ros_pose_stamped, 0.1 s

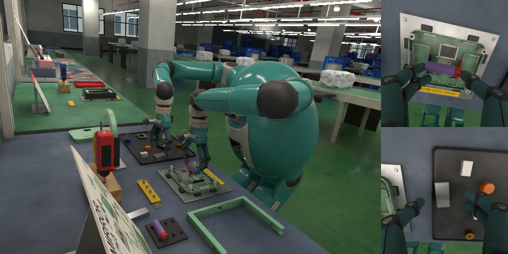R 454 -31 58, 1 0 -100, 29 -96 0, 71, tips 0 -44 146, 12 44 147, -12 44 147. L 383 164 69, 1 0 -100, 32 -95 0, 55, tips 0 37 145, 12 -40 147, -12 -31 146. Base. Camera 708 931 483, -35 -88 -31, -94 33 9
right_pose: {position: {x: 0.4537, y: -0.0312, z: 0.0580}, orientation: {x: 0.989, y: 0.145, z: 0.003, w: 0.001}}
right_gripper: {position: 0.0709}
right_thumb: {thumb_x: 0.0000, thumb_y: -0.0444, thumb_z: 0.1458}
right_index: {index_x: 0.0115, index_y: 0.0436, index_z: 0.1470}
right_middle: {middle_x: -0.0115, middle_y: 0.0436, middle_z: 0.1470}
left_pose: {position: {x: 0.3825, y: 0.1637, z: 0.0691}, orientation: {x: -0.986, y: -0.164, z: -0.004, w: 0.001}}
left_gripper: {position: 0.0551}
left_thumb: {thumb_x: 0.0000, thumb_y: 0.0366, thumb_z: 0.1452}
left_index: {index_x: 0.0115, index_y: -0.0402, index_z: 0.1466}
left_middle: {middle_x: -0.0115, middle_y: -0.0311, middle_z: 0.1457}
base: {forward: 0.0000, left: 0.0000, turn_left: 0.000}

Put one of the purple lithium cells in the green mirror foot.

right_pose: {position: {x: 0.4535, y: -0.0312, z: 0.0576}, orientation: {x: 0.989, y: 0.146, z: 0.002, w: 0.001}}
right_gripper: {position: 0.0722}
right_thumb: {thumb_x: 0.0000, thumb_y: -0.0484, thumb_z: 0.1458}
right_index: {index_x: 0.0115, index_y: 0.0466, index_z: 0.1470}
right_middle: {middle_x: -0.0115, middle_y: 0.0466, middle_z: 0.1470}
left_pose: {position: {x: 0.3823, y: 0.1640, z: 0.0695}, orientation: {x: -0.986, y: -0.164, z: -0.005, w: 0.001}}
left_gripper: {position: 0.0401}
left_thumb: {thumb_x: 0.0000, thumb_y: 0.0305, thumb_z: 0.1442}
left_index: {index_x: 0.0115, index_y: -0.0312, index_z: 0.1456}
left_middle: {middle_x: -0.0115, middle_y: -0.0306, middle_z: 0.1461}
base: {forward: -0.0001, left: -0.0002, turn_left: 0.000}
